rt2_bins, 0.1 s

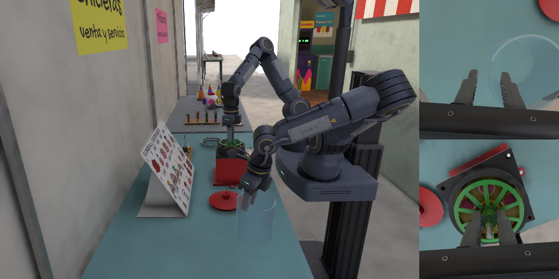R 388 -75 198, -1 0 -100, -36 -93 0, 20. L 369 391 153, 17 -13 -98, -58 -81 1, 33. Base. Camera 484 1148 641, 0 -94 -34, -100 1 -2

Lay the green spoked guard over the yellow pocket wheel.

0 128 128 127 128 128 128 254 128 128 128 128 128 128 179 128 128 128
